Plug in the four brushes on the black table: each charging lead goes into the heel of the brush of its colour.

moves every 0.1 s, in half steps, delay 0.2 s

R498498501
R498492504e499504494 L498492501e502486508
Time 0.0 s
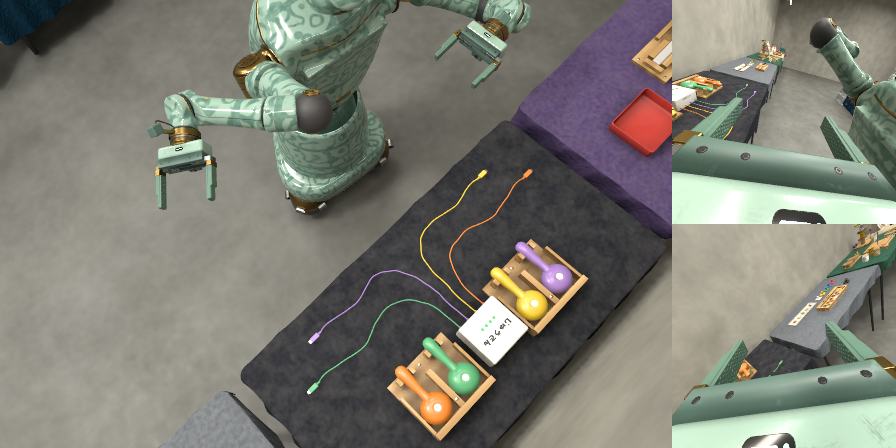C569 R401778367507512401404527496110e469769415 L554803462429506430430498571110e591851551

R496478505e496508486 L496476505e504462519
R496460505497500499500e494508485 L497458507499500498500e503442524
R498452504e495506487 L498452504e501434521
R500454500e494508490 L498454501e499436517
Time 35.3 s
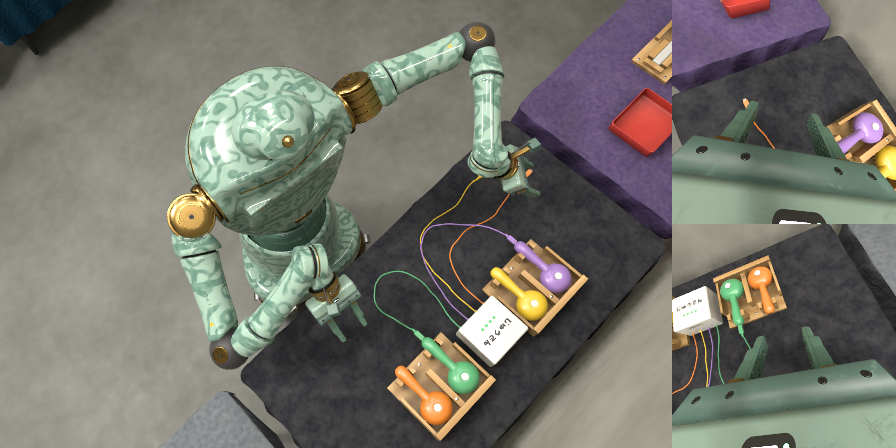C569 R487830303539573444418500443050e418828297 L606842405567574508513500401063e565789472

R414496442498508501500e408526506 L517530541501464502500
R414498442497508499500e407528516 L515530540500464500500
R412502443497508499500e409532524 L514534538498462501500
R412502443497508499500e414534532 L510534536498462501500
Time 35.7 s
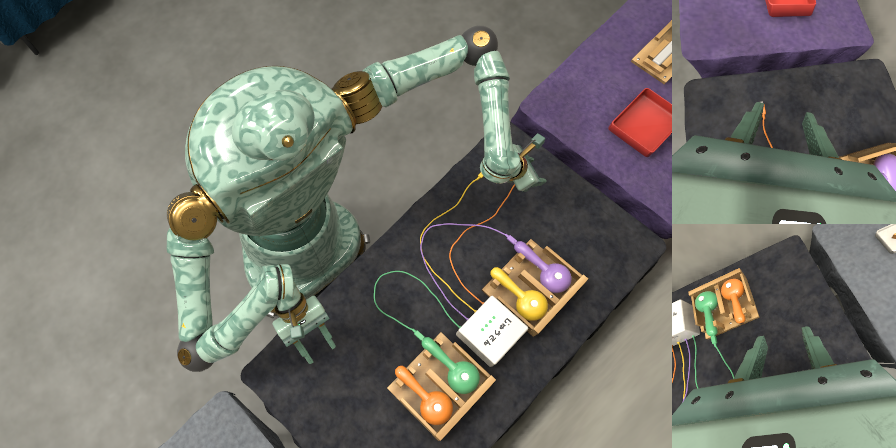C569 R468829291537572442415500447050e398832297 L611849414561575527540500408056e566788469

R419502446497508499500e425532538 L507534531501466502500
R426502451497508499500 L505530527500470500500
R440504461 L502522520498478501500
R455504471498504501500e480528528 L500514512498486501500
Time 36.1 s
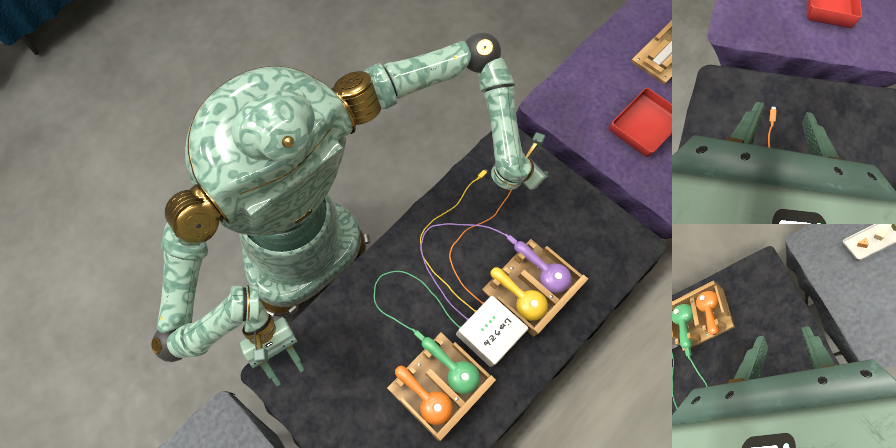C569 R450829279535571439413501451050e380840304 L613857422551575542563500422056e568789465

R474502483 L500506504500494500500
L501502502
hold
hold
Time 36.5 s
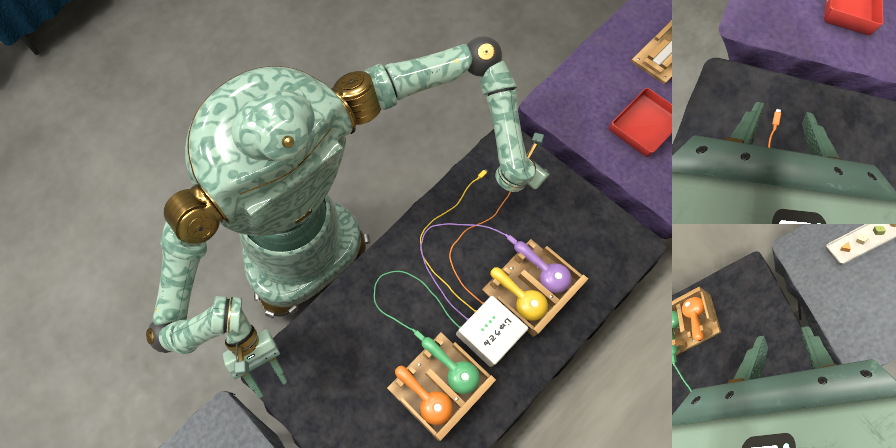C569 R442830274534571438412500453050e374845310 L614860424547576546570500428056e569790463

L499524505500500500491
L500548507500502500483
L500558507
L499554505500500500491
L498538504
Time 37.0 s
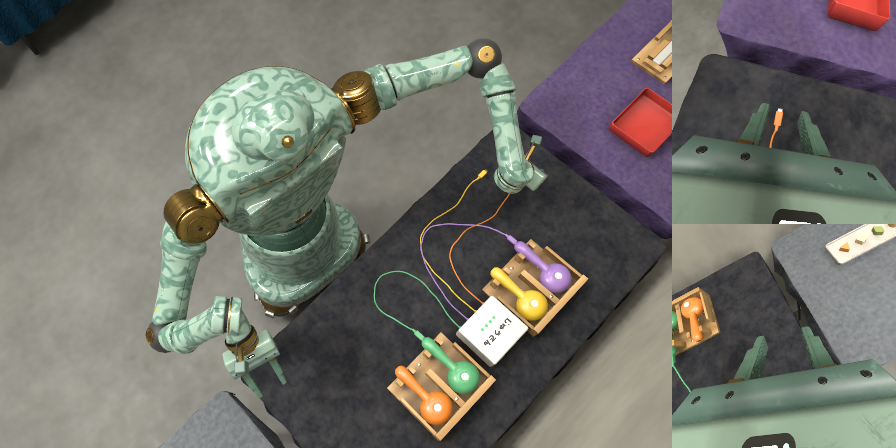C569 R442830274533571438412500453050e374845310 L614865424547576546569500428039e569792462

L499522503
L498512501
L500504500
L500500500
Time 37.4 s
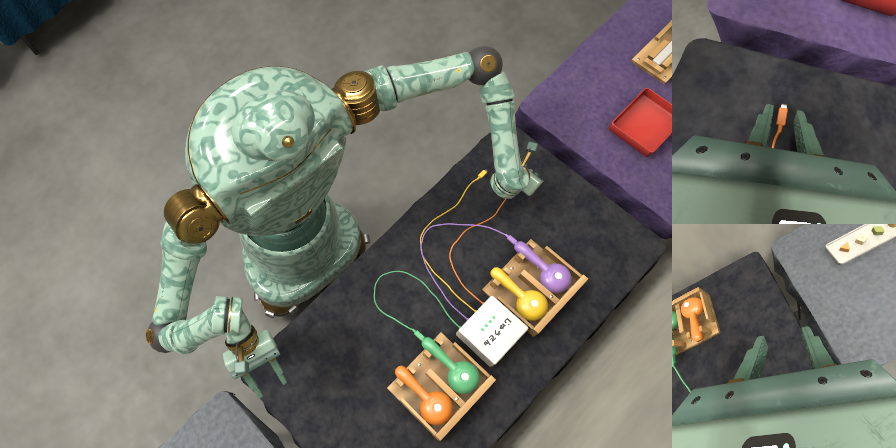C569 R442830274533571437412500453050e374845310 L614874425547575546570500428030e570796460

hold
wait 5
L498504501500502500494
L497508499500502500490
L497508499
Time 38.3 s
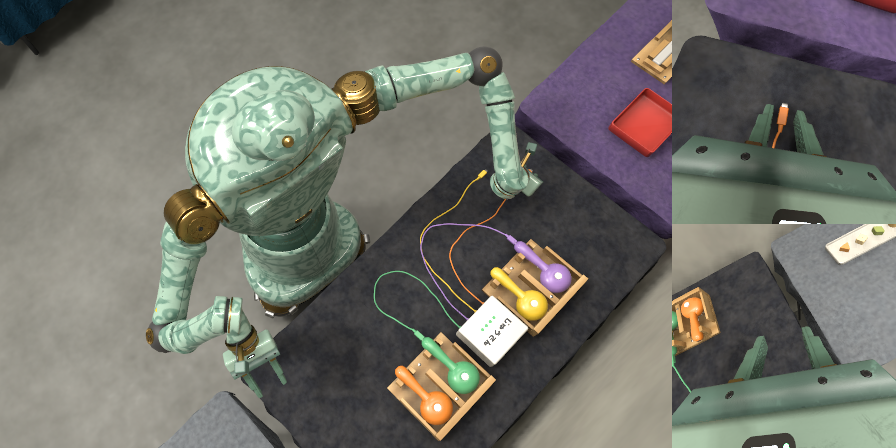C569 R442830274533571438412500453050e374845310 L614875425547576546569500428030e570796460

L500506500
hold
hold
L500504500500500500480
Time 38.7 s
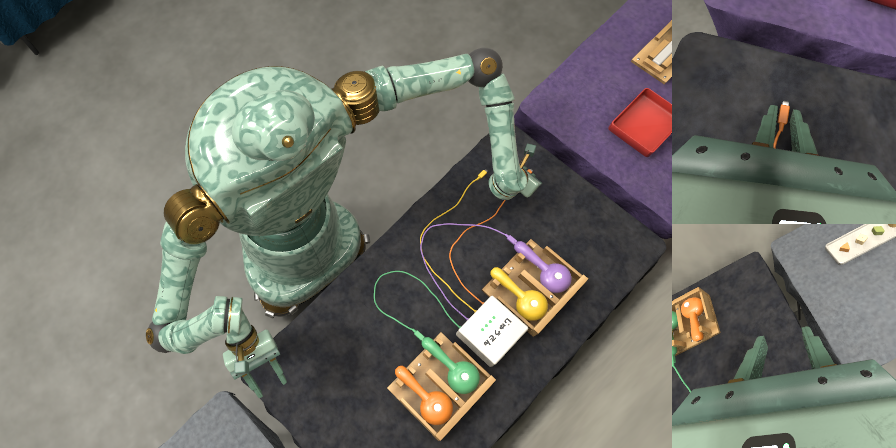C569 R442830274533571438412500453050e374845310 L613876425548575545569500427020e570796459

hold
hold
hold
hold
hold
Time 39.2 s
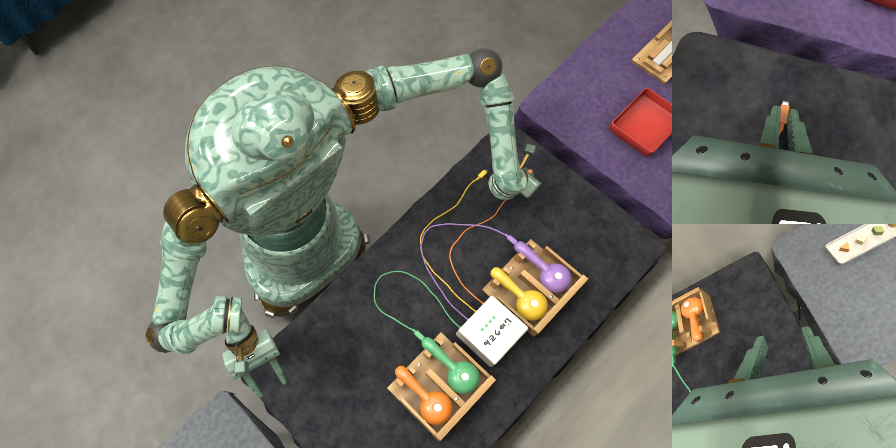C569 R442830274533571438412500453050e374845310 L613876425548575545569500427012e570797459

L492482495499504503500
L484462484499510503500
L464450463500518500500
L444452445499524498500e500474493
L435462434500526500500e504472472
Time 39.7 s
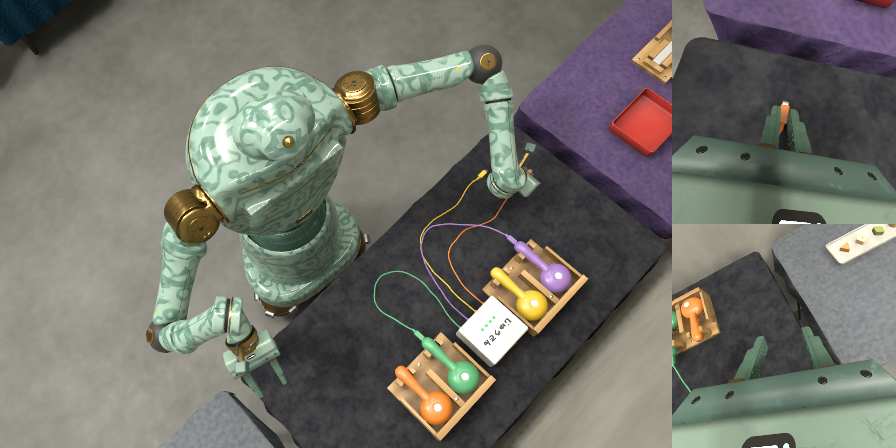C569 R442830274533571437412500453050e374845310 L611871422549576542565500424012e570795461

L430470430501526502500
L428478426501528502500
L427484425500528500500
L427488425500528500500
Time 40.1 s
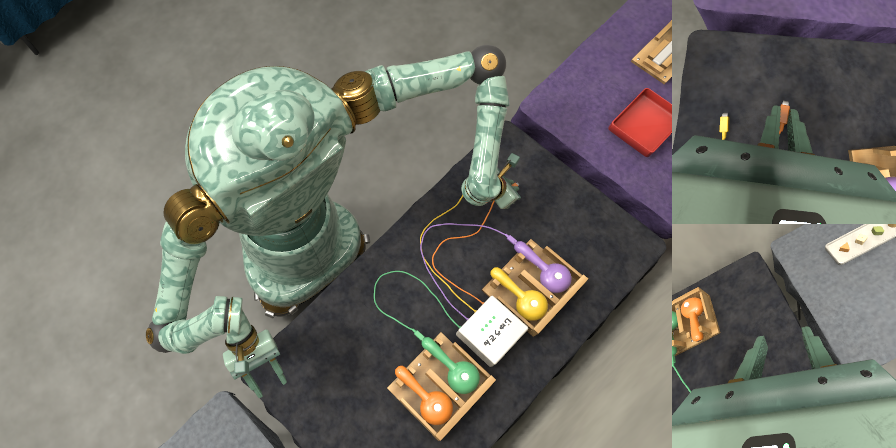C569 R442830274533571437412500453050e374845310 L597863408557576532548500412012e570790456

L427490425498528501500
L427490425498528501500
L425494424499528503500
L426496423501528502500e488488414
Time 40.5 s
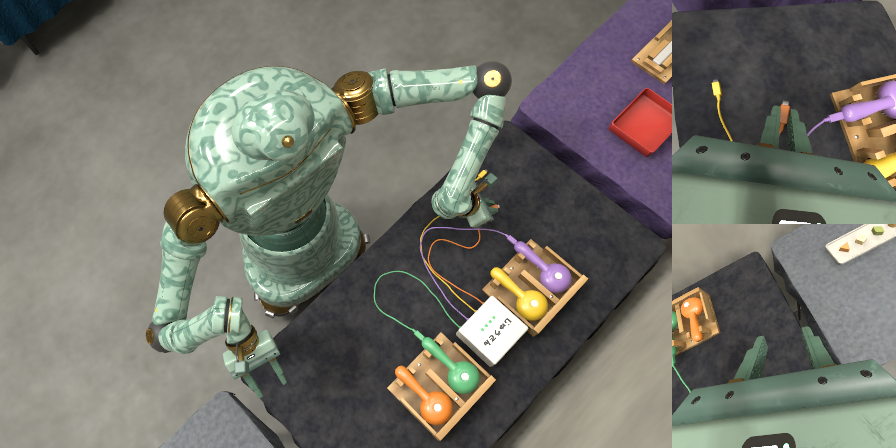C569 R442830274533571437412500453050e374845310 L581860391563575519529500404012e571787443

L428496422500528500500
L426496423498528501500
L426498423498528501500
L428500422498528501500
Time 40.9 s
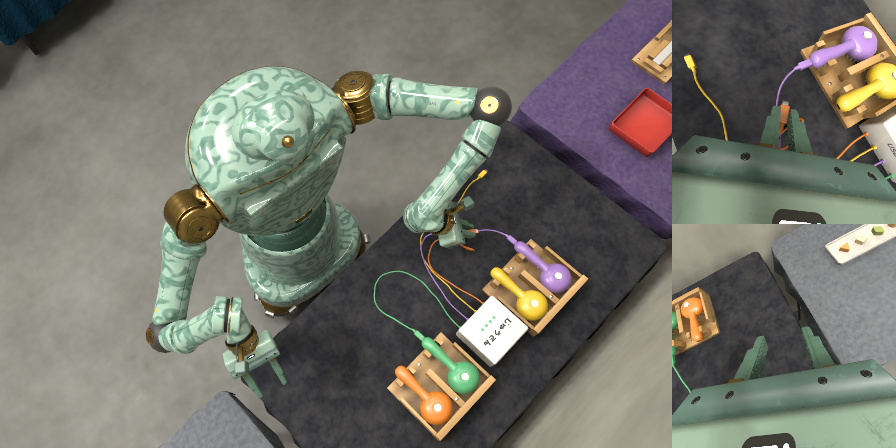C569 R442830274533571437412500453050e374845310 L565859374566575505508500400012e569784424

L428502422498528501500e462494420
L430502421500528500500e455486420
L430502421500528500500e454494427
L429502419499528503500e455502436
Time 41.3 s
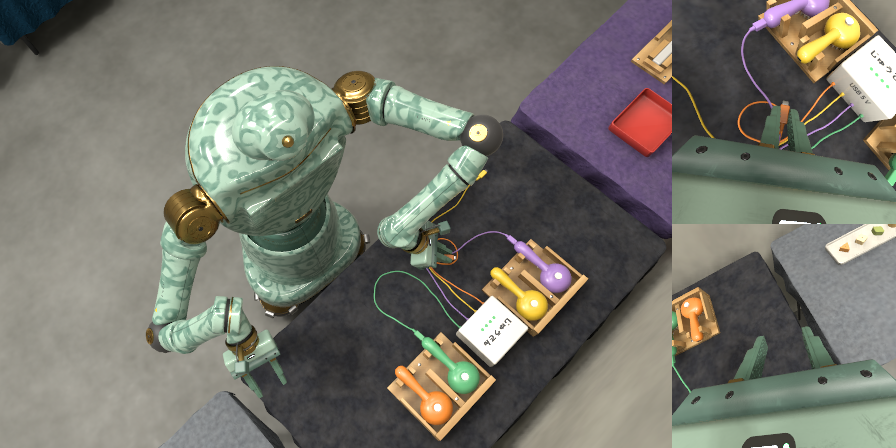C569 R442830274533571437412500453050e374845310 L549860357565575491487500401012e562784406

L429504419499528503500e450494439
L429504419498528501500e447494443
L430504418498530501500
L432506417498530501500
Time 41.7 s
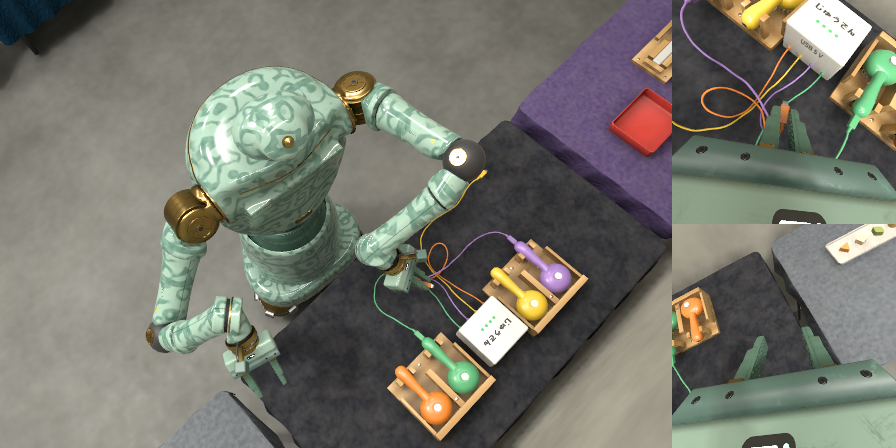C569 R442830274533571437412500453050e374845310 L533861339562576479467501406012e551783390

L434510416498528501500
L436510415498528501500
L439512413500530500500e447520462
L445512412498528501500e445512465
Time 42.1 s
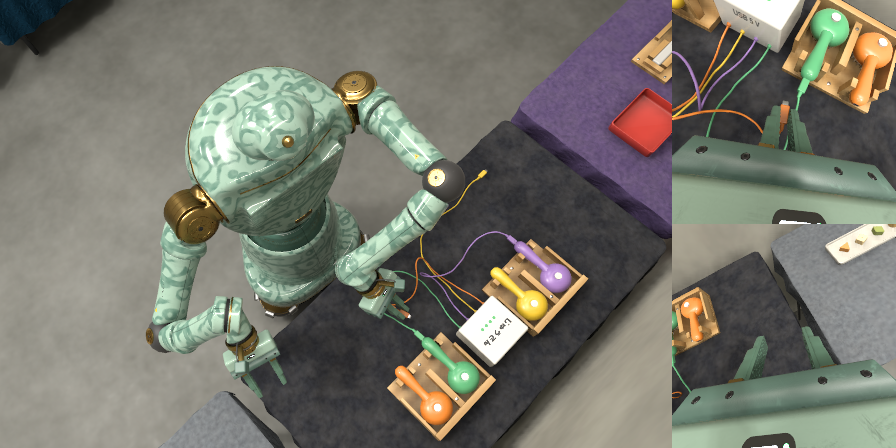C569 R442830274533571437412500453050e374845310 L518863321556576466448500415012e540786379

L456514414498526501500
L477514430498522501500
L497512448497516499500
L508506467
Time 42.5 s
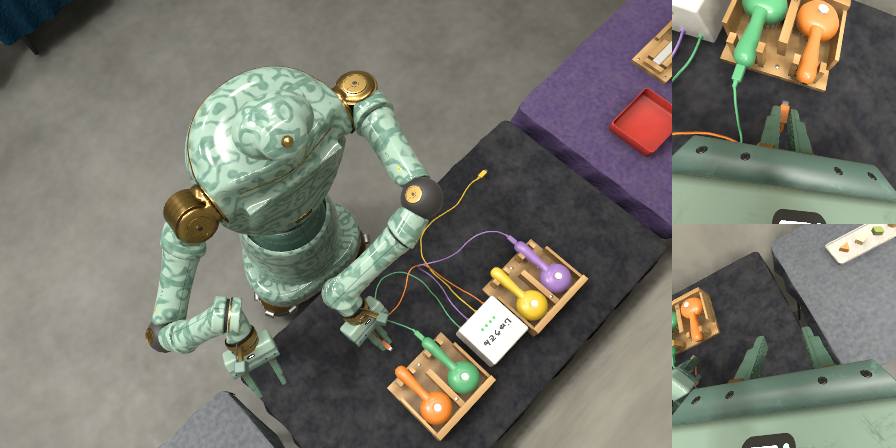C569 R442830274533571437412500453050e374845310 L507866302548576456432501427012e528790372

L510500485
L507498496
hold
hold
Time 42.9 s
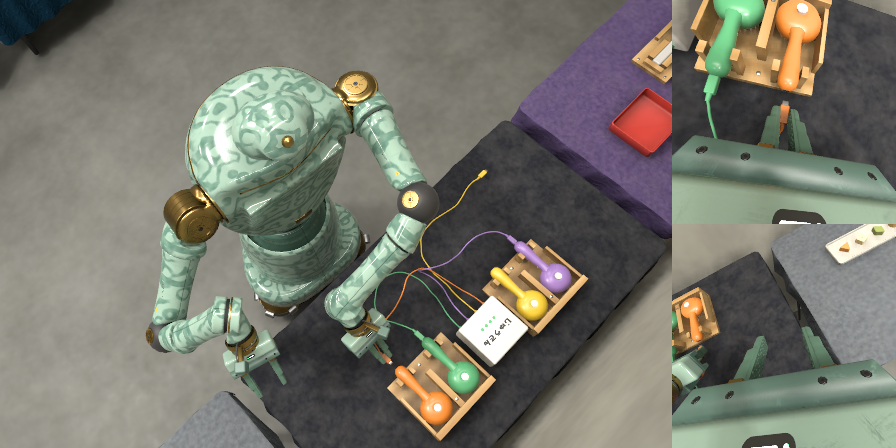C569 R442830274533571438412500453050e374845310 L508867296546576453428500430012e526794371

hold
L504498500
L508498498
L508500498
L507500496
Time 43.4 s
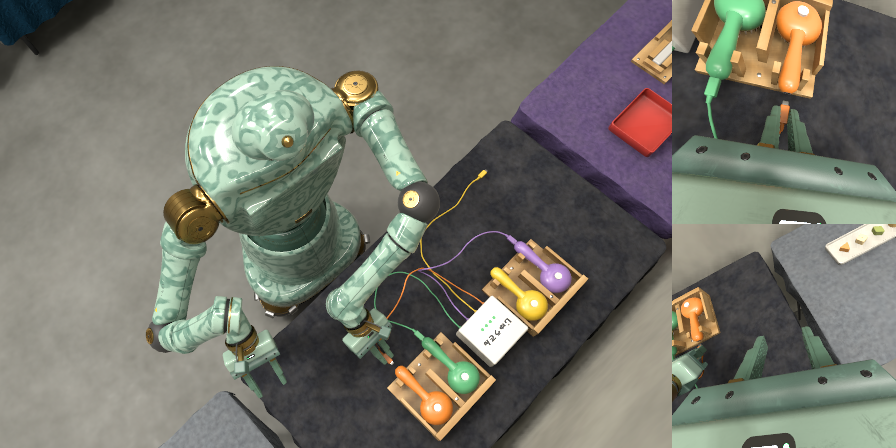C569 R442830274533571438412500453050e374845310 L509867296546575453428500430012e526794371

hold
L502498499
hold
L500498500
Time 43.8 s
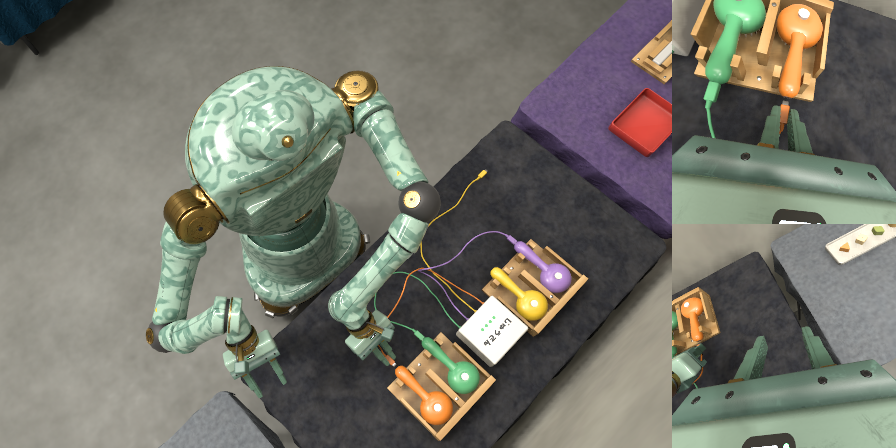C569 R442830274533571438412500453050e374845310 L510867295546575453428500430012e527794371

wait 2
L500498500
L501498497
L505498492
L510498489
L512498488
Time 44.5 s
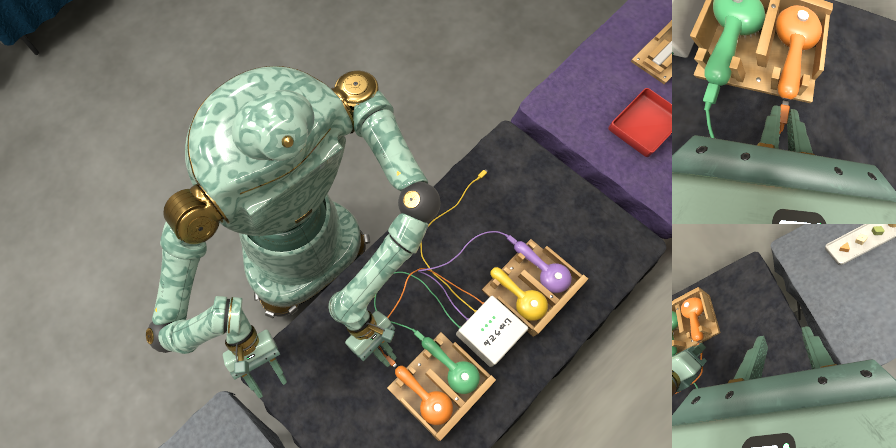C569 R442830274533571438412500453050e374845310 L511867294546575453428500430012e527794371

L513498490
L515498486
L517500485
L519500484
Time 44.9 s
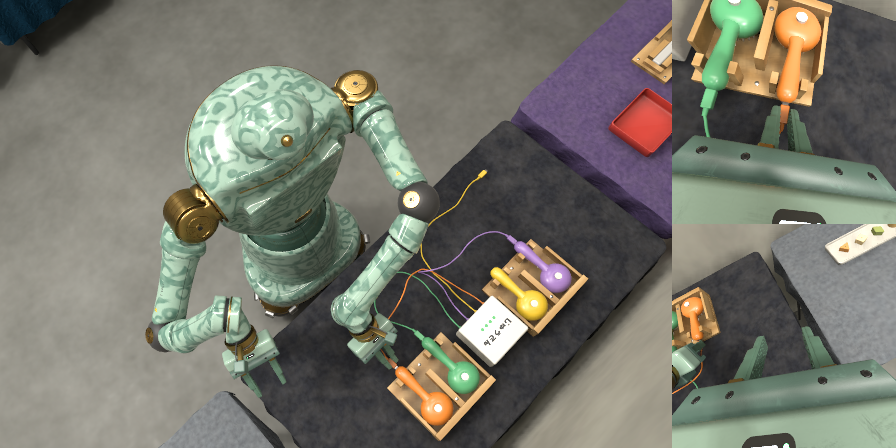C569 R442830274533571437412500453050e374845310 L512867293545576454428500430012e527795371

L520500483
hold
hold
L510500494
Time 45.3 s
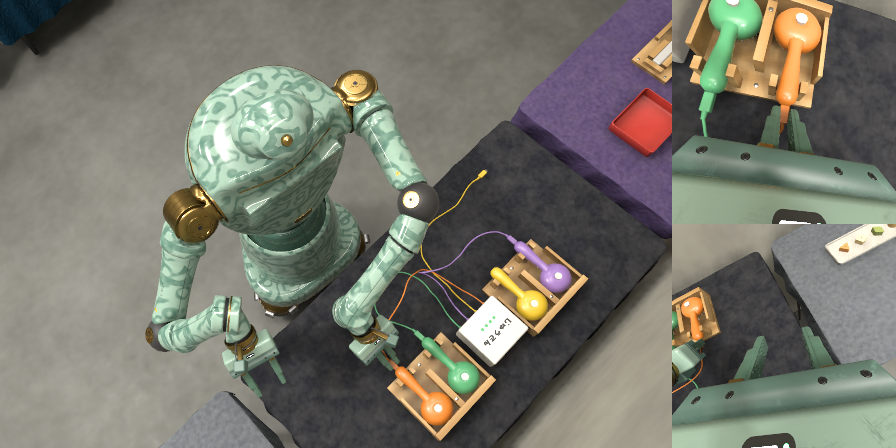C569 R442830274533571437412500453050e374845310 L512867292545577454428500431012e527796371

L503500501
L499500505
L497500507
L496498505
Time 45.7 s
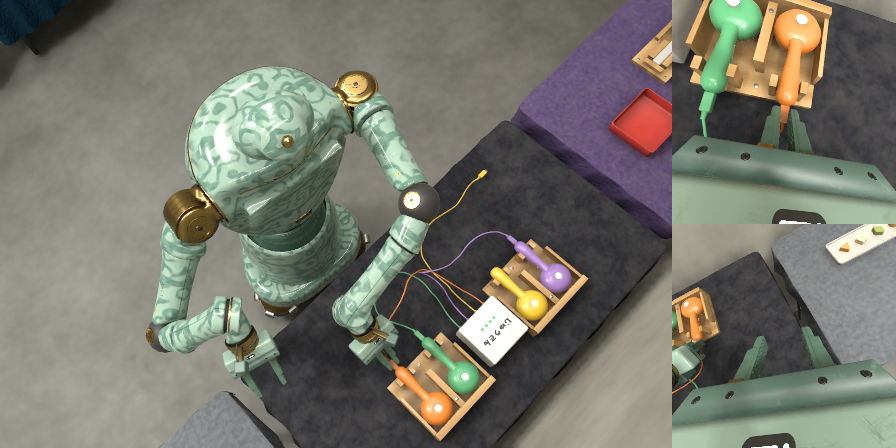C569 R442830274533571438412500453050e374845310 L512867292545576453428500430012e527796371

L498498504
hold
hold
L498498501500500500516
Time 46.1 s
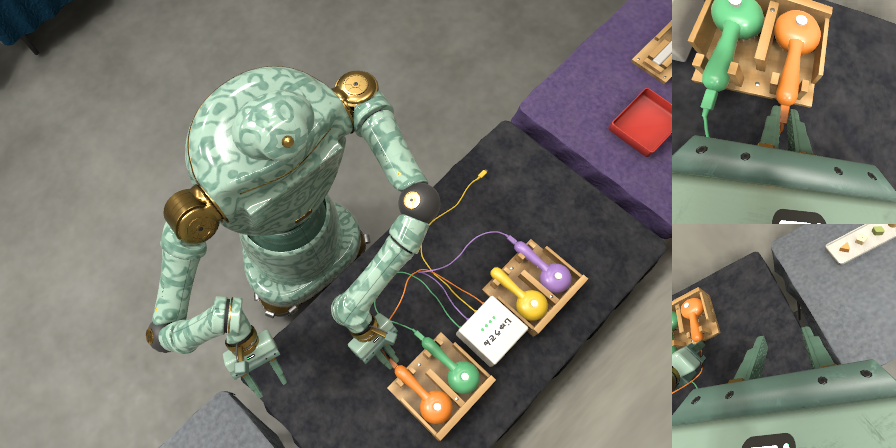C569 R442830274533571438412500453050e374845310 L512867293546575453428500430012e527795371

hold
hold
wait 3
L502482520500498500500
L507466540500494500503
